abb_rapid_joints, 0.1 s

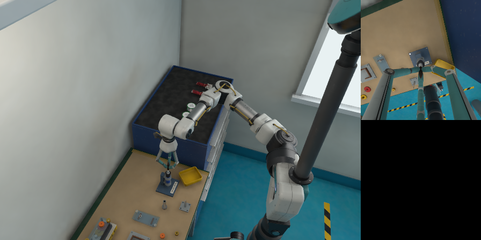R joints 105 43 -93 115 99 -91 -141, 550 -140 185, 0 0 -100, -84 -54 0, 6, tips 0 -10 199, 8 4 199, -9 5 199. Torso joints 303. Camera 357 721 1340, 12 -72 -69, -98 -20 4
MoveAbsJ [105.5,43.1,-93.0,114.8,99.0,-91.0,-141.1], vmax, fine, tool0;
g_MoveTo 6.3;
Set_thumb [0.0,-9.7,198.9];
Set_index [7.6,4.5,199.1];
Set_middle [-8.8,4.8,198.9];
Set_torso [302.5];

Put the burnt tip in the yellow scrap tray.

MoveAbsJ [107.9,42.7,-91.1,113.7,102.1,-93.5,-141.4], vmax, fine, tool0;
g_MoveTo 0.0;
Set_thumb [0.0,0.7,195.5];
Set_index [-5.7,-3.1,193.1];
Set_middle [4.3,-2.4,193.5];
